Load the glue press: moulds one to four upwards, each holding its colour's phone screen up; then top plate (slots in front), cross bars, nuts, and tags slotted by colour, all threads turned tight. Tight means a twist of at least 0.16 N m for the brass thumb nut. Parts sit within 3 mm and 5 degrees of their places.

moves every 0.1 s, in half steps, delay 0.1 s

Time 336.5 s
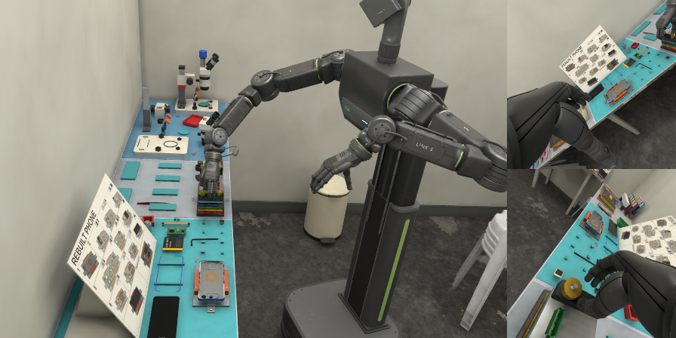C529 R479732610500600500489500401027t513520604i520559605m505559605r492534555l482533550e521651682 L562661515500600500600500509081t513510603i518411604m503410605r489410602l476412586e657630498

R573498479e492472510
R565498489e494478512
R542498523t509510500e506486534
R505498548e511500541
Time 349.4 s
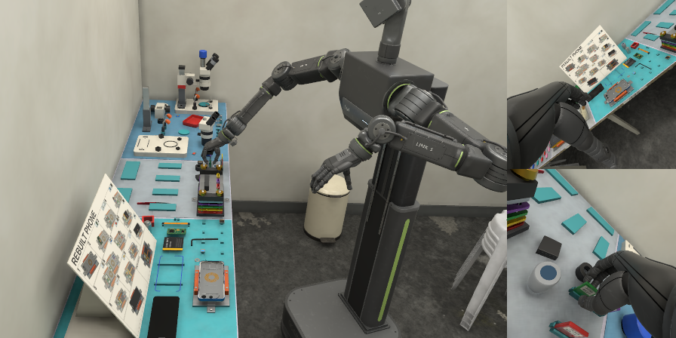C529 R469748699497600500400497495018t513524604i520555605m505555605r492534556l483532550e544652720 L562660515500600500600500509081t513510603i518411604m503410605r489410602l476412586e657630498

hold
hold
R502498500
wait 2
R502498500t500503500i500498500m500497500
Rt500505500i500496500m500495500
Ri500496500m500495500
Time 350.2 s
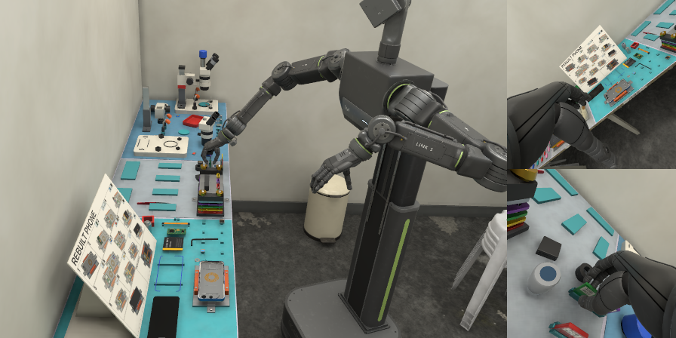C529 R469748699497600500400497495017t513525604i520555605m505554605r492534556l483532550e543652719 L562660515500600500600500509081t513510603i518411604m503410605r489410602l476412586e657630498

Rt500504500i500495500m500495500
Rt500504500i500495500m500495500
Rt500504500i500495500m500494500
Rt500504500i499495500m500494500
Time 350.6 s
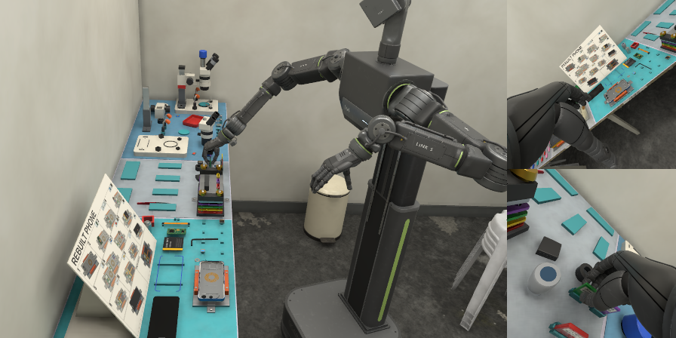C529 R469748699497600500400497495005t513530605i520549605m505548606r492534556l483532550e543652719 L562660515500600500600500509081t513510603i518411604m503410605r489410602l476412586e657630498

Rt499500500i499495500m500499499
Rt500507498i499497499m500496498
Rt502522491i498492496m499489494r500500498l500500498
Rt505533481i497486492m499483490
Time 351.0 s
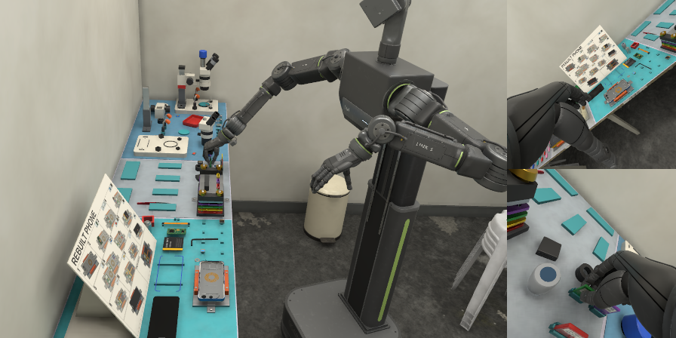C529 R469748699497600500400497495001t513531605i520545606m505545606r492534556l483532550e543652719 L562660515500600500600500509081t513510603i518411604m503410605r489410602l476412586e657630498

Rt506535478i496484491m499482488r500500497
Rt506534479i498483491m500481488l501500498
Ri500482491m499481488r500500498
R502492500t505533480i497483491r500500498l501500498
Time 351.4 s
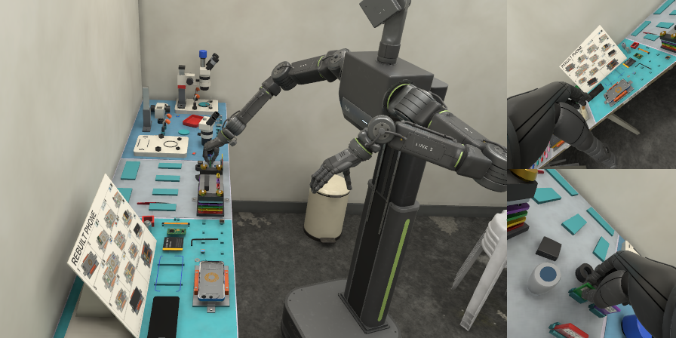C529 R469748699497600500400497495000t513535604i519545605m505545606r492534553l483532548e543652719 L562660515500600500600500509081t513510603i518411604m503410605r489410602l476412586e657630498

R502468500r500500498l500500498
R503436497
R506398488r500500498l500500498e509430539
R508376474e511422541
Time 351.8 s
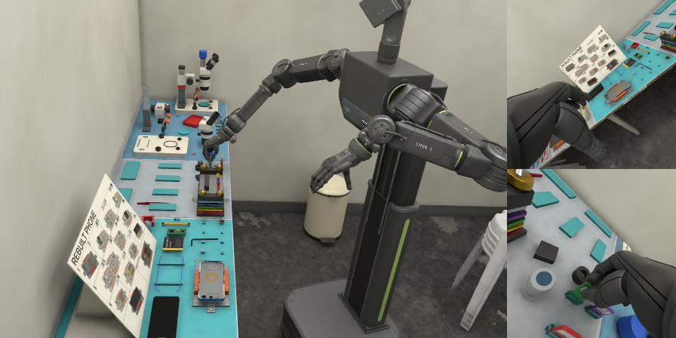C529 R469743699497600500400497495000t513534604i519545605m505544606r492534551l483533546e544648722 L562660515500600500600500509081t513510603i518411604m503410605r489410602l476412586e657630498

R511378442
R518396408500498500500t504533479r500501498l500501499
R521430376
R524460359
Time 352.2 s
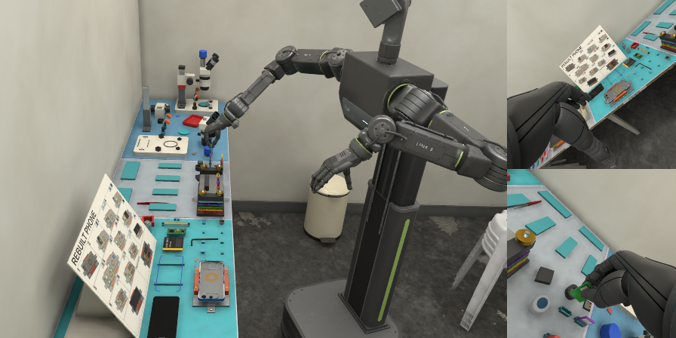C529 R470725693496600500400496496000t514534604i519545605m505544605r492534549l483533544e546637728 L562660515500600500600500509081t513510603i518411604m503410605r489410602l476412586e657630498

R526484351
R527494348
R527500348500498500500e447540430
R527500348t503532480r499501499l500501499e445540418
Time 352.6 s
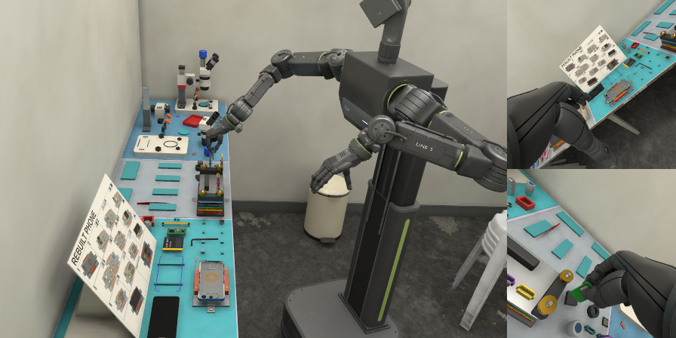C529 R474718668496600501400496495000t514535604i519545605m505544605r492534548l482534544e540641721 L562661515500600500600500509081t513510603i518411604m503410605r489410602l476412586e657630498

R525500349e446540408
R526500351498498500500e451542400
R524508363
R521520385
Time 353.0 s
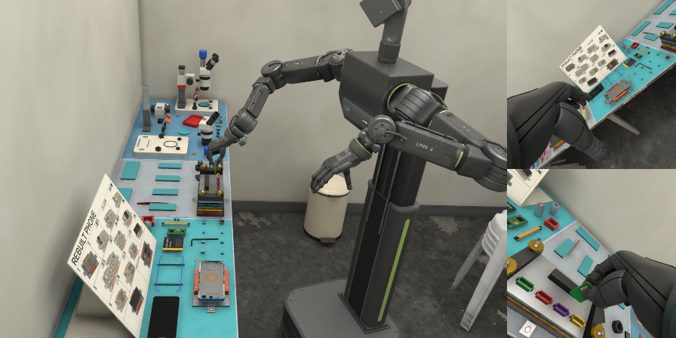C529 R478718638496600501400496494000t514535604i519545605m505544605r491535547l482534543e530649705 L562660515500600500600500509081t513510603i518411604m503410605r489410602l476412586e657629498

R514530427
R509534465
R503524493500500500500
hold
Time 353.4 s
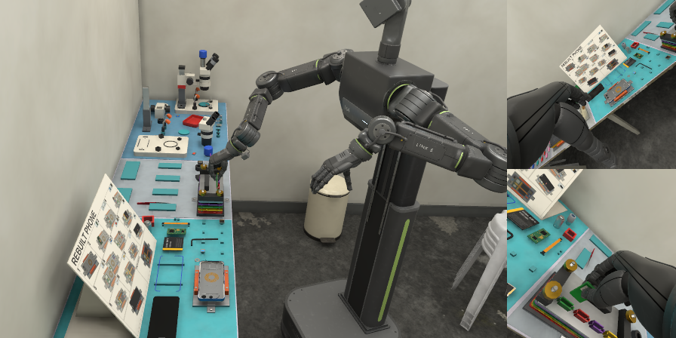C529 R481723622496600500400497493000t514535604i519545605m505544605r491535547l482535543e527655693 L562661514500600500600500509081t513510603i518411604m503410605r489410602l476412586e657630498

R501502504
hold
hold
hold
hold
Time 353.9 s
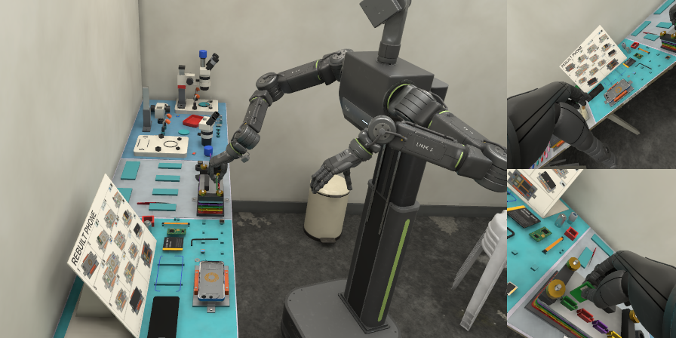C529 R481724621497600500400497493000t514535604i519545605m505544605r491535547l482535543e527656692 L562661514500600500600500509081t513510603i518411604m503410605r489410602l476412586e657630498

R501500504
Rt502532481r500501500l500501500
hold
hold
R502498502
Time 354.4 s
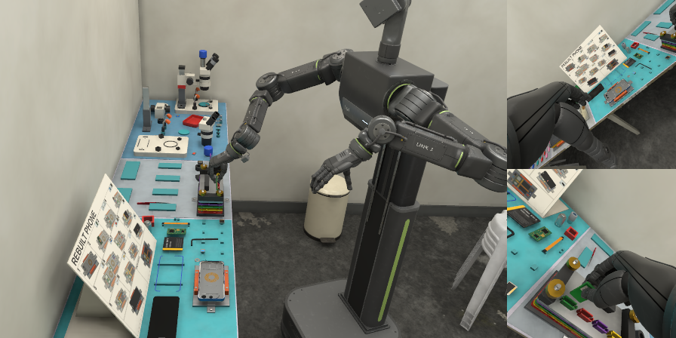C529 R481724622497600500400497493000t513535604i519545605m505544605r491536547l482535543e527656692 L562661514500600500600500509081t513510603i518411604m503410605r489410602l476412586e657630498

R507498503501494504500
R511498504502490508500
R513500503502488510500
R513502503502488510500
R509506502502490508500
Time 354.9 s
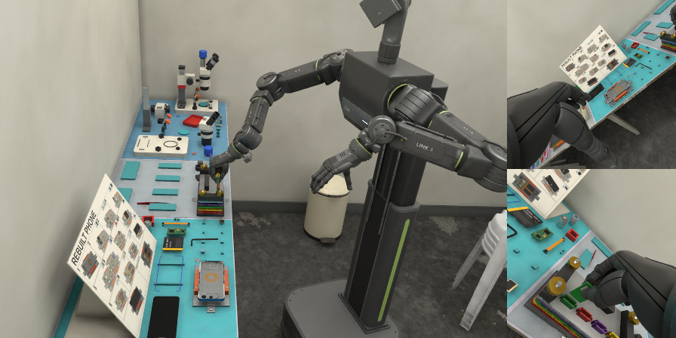C529 R482724622493600501401493489000t513535604i519545605m505544605r491536547l482535543e528656694 L562661514500600500600500509081t513510603i518411604m503410605r489410602l476412586e657630498

R507510503
R504512501
R502512502
R500512502
